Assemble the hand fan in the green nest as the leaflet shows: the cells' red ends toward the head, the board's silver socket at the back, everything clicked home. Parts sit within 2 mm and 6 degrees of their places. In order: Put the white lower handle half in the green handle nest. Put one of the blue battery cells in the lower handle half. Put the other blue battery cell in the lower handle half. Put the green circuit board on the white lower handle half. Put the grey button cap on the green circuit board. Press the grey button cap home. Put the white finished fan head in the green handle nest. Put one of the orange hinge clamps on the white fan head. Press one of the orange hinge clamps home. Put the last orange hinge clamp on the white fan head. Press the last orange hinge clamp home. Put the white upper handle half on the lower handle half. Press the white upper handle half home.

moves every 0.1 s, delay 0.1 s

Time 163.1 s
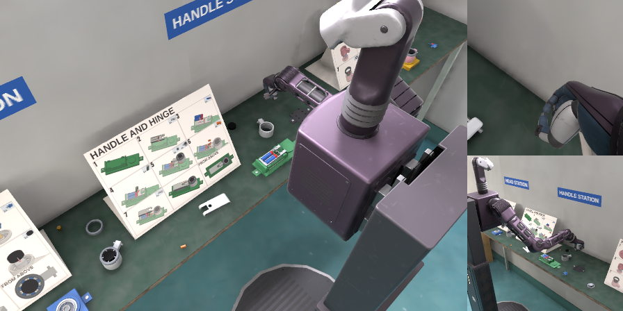C552 R533739508511598519450489586001t514529590i515548591m505536557r492534551l482534546e590699432

R501492445511487494500m500501499e535509471
R501495443508486495500l500500499e535505473
R501499442501486497500t500503499i500497498e533500478
R502502443494487500500
R502505447488487502500
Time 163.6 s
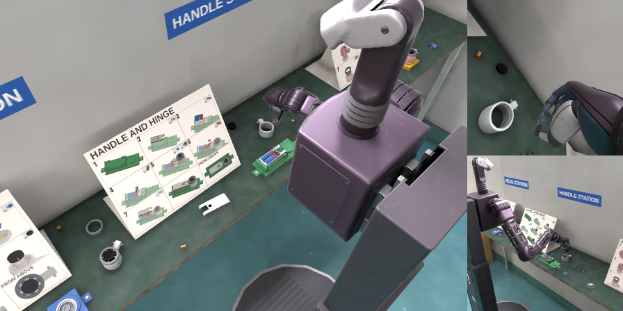C552 R534736483512594533432483572001t515529590i516547591m505537556r492535550l482534545e606702420

R502507451485488503500
R502507453484488503500
R502508454484489504500
R502511461485490503500
R501516470486492503500
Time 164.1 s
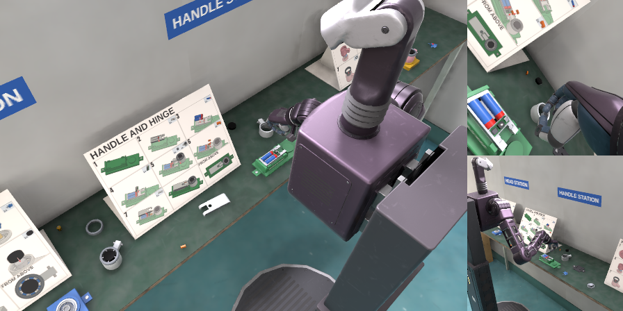C552 R536739459502599512420494560001t514529590i515547591m505537556r492535550l482534545e617697417

R500518484490494501500
R499517494494497501500
R499511499497499500500l500500501
hold
Rm500499501
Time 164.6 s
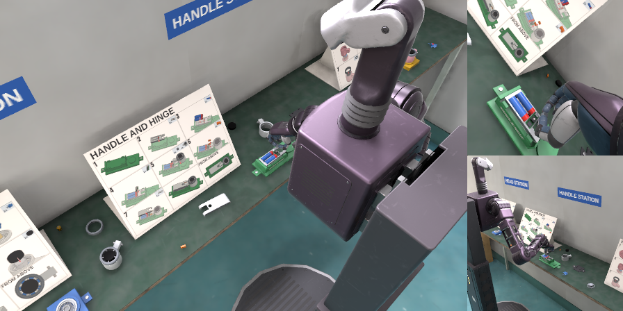C552 R536746453500600500416500555001t514529590i515547591m505537556r492535550l482534545e618697417

hold
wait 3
R498500500
hold
hold
hold
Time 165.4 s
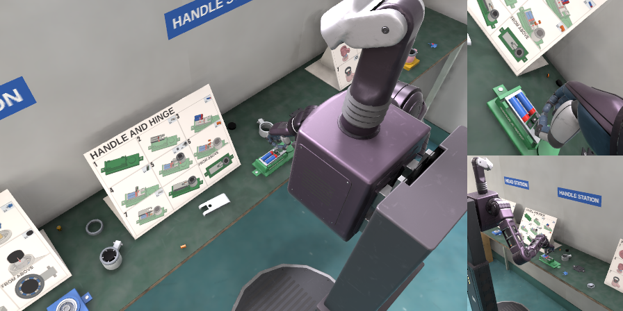C552 R536746453500600500416500555000t514529590i515547591m505536557r492535550l482534546e618697417

R500501499501499501500
R500503499503499502500
R500506499504500502500
R499509499504500502500
R499511499503500502500
R499510500
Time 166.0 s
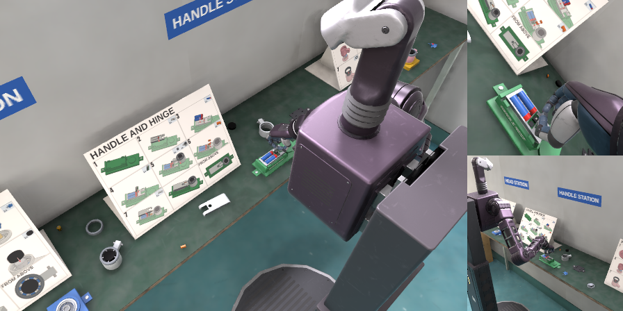C552 R536748453498600505416495554000t514529590i515547591m505536557r492535550l482534546e618698414

R499506500
hold
hold
hold
R499503500
R499506500499500499500
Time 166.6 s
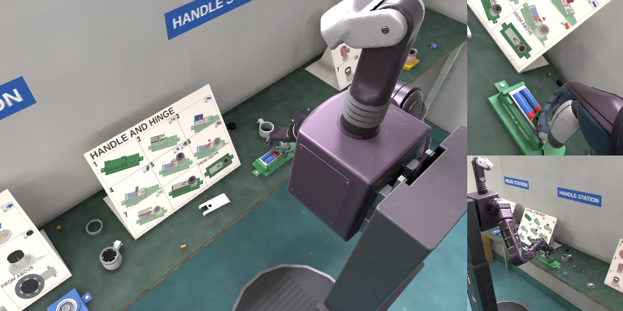C552 R536750453497600506416494554000t514529590i515547591m505536557r492535550l482534546e618698413

hold
hold
hold
Rt501502500i500498499r500500501
Rt500501500i500499500r500500501
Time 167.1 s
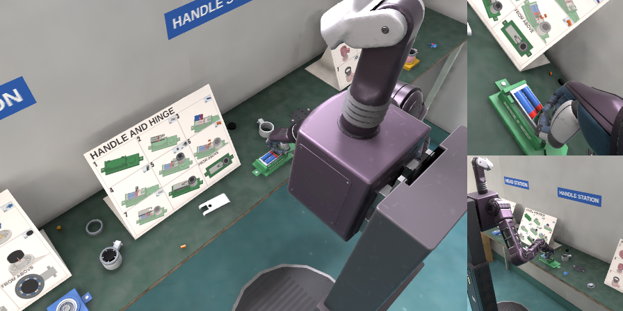C552 R536752453497600505416495554001t514529590i515547591m505536557r492535550l482534546e617699414

Rt500499500i500501500r500500499
Rt500497500i500503500r500500499
Rt500496500i500504500
hold
Rt500499500i499503500m500500502r500500502l500500501
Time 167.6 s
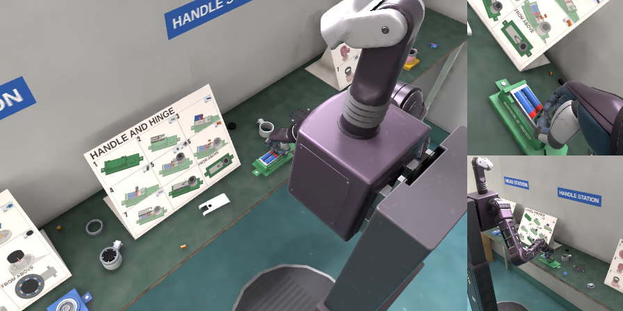C552 R536752453497600505416495554006t515525590i515551592m505536557r492535550l482534546e617699414

Ri499502500m500500504r500499504l500499502
hold
R501495499i500501500m500500503r500499503l501499502
R503490498499500499500l501500502
R507490495497500498500r500500502
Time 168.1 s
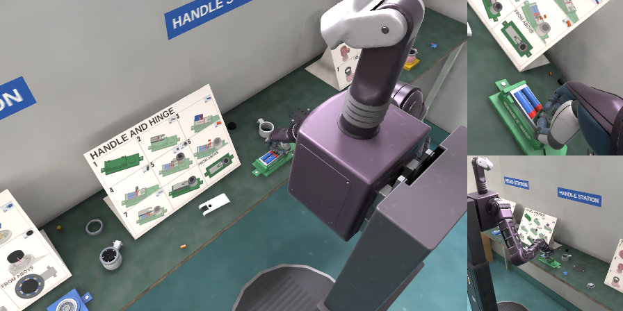C552 R536750453498600504416496554007t514525590i515554592m505536562r492534554l482533549e618698414

R509495494495500498500
R508499495l500500501
R503500498498500499500
hold
hold
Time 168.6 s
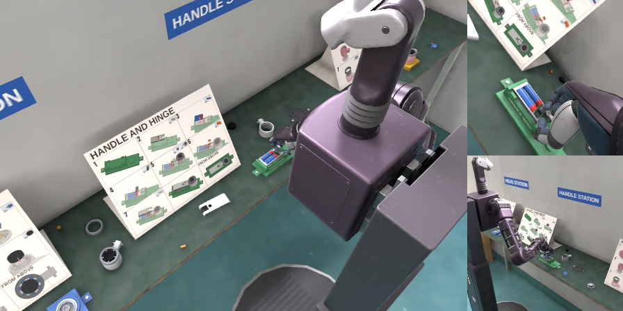C552 R539749452500600500416500554007t514525590i515554592m505536562r492534556l482533550e620696415

hold
R500503500
R500507500501500500500
R500510499
R500511499
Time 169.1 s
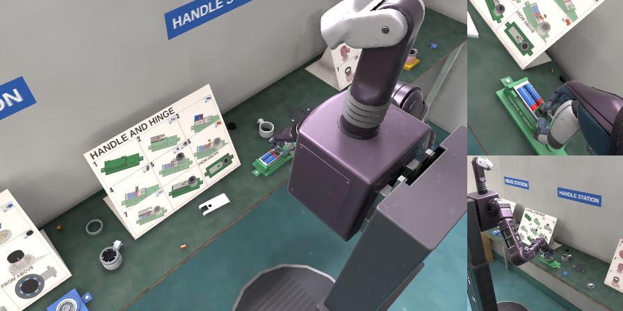C552 R539751452500600501416499554007t514525590i515553591m505536562r492534556l482533550e620696415

R501512499
R502513499
R502513498i499502503
Ri499502505
Ri499503506
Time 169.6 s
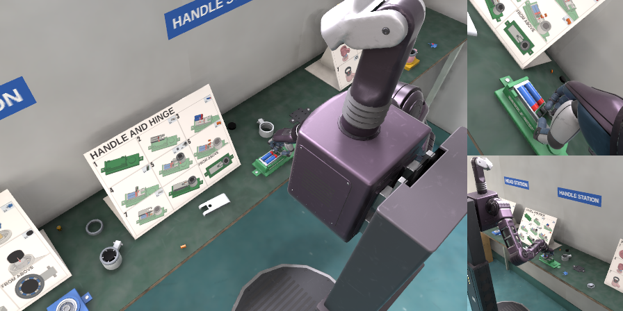C552 R539752452498600502416497554006t514525590i515552587m506536562r492534556l482533550e620697414

R503510498i499503507
R502505498i498504508
R501499498
R500491498i498504507
R500484499i499505505
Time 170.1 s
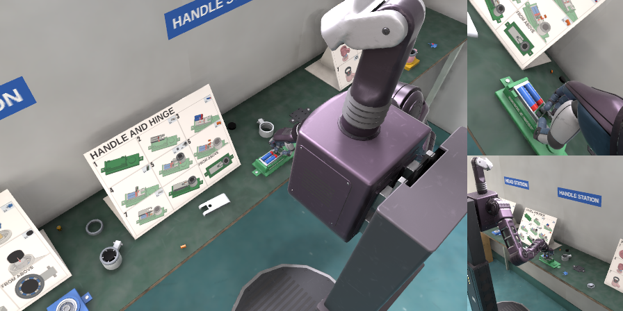C552 R539750452499600501416499554007t514525590i514554594m506536562r492534556l482533550e620696415

R499482500
R499484499i500499497
Ri501497496
R499496499i501497496m500500501
hold
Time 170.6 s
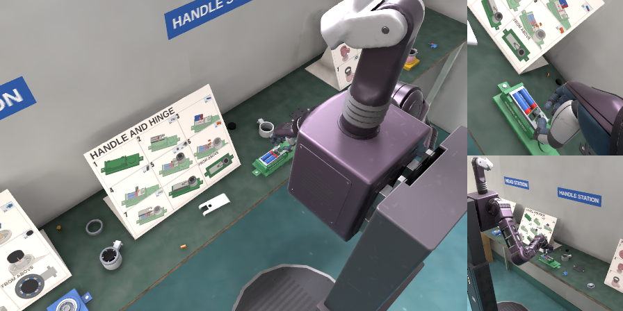C552 R539744451500600500416500554007t515525590i515554592m505536562r492534556l482533550e621695416

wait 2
Rt500499501i499501502
Rt500494507i498508509
Rt500481513i498521513
Rt500472512i499529510
Rt499472506i500525503
